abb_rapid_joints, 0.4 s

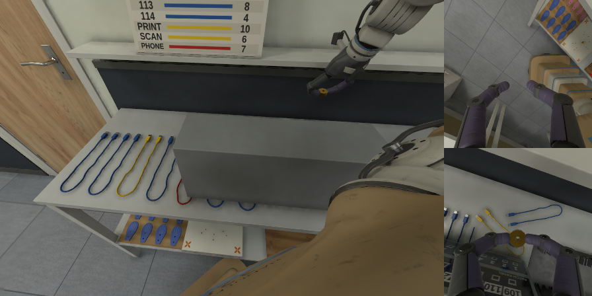R joints 28 128 -13 120 -71 17 -128, 291 -571 229, 34 -25 -91, -46 -88 7, 20, tips 0 -19 129, 0 17 130. L joints 164 48 -144 111 -84 40 -136, 318 410 223, 0 0 -100, 0 -100 0, 30, tips 0 24 146, 0 -23 147. Torso joints 416. Base. Head -37 46. Camera 93 -48 480, 56 -41 -72, -60 -80 0
T_ROB_R: MoveAbsJ [28.1,128.2,-13.1,120.2,-70.8,16.5,-127.5], vmax, fine, tool0;
T_ROB_R: g_MoveTo 19.9;
T_ROB_R: Set_thumb [0.0,-19.2,129.4];
T_ROB_R: Set_index [0.0,17.4,129.6];
T_ROB_L: MoveAbsJ [164.4,48.2,-144.2,111.4,-83.8,40.3,-136.4], vmax, fine, tool0;
T_ROB_L: g_MoveTo 29.8;
T_ROB_L: Set_thumb [0.0,23.5,145.9];
T_ROB_L: Set_index [0.0,-22.9,146.7];
Set_torso [416.0];
Set_base [0.0,0.0,0.0];
Set_head [-36.6,45.9];

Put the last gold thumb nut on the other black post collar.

T_ROB_R: MoveAbsJ [28.2,128.2,-13.2,120.2,-70.8,16.5,-127.6], vmax, fine, tool0;
T_ROB_R: g_MoveTo 5.0;
T_ROB_R: Set_thumb [0.0,-13.9,126.3];
T_ROB_R: Set_index [0.0,8.4,125.6];
T_ROB_L: g_MoveTo 30.3;
T_ROB_L: Set_index [0.0,-23.2,146.8];
Set_base [-71.6,-67.7,-2.9];
Set_head [-36.4,45.8];
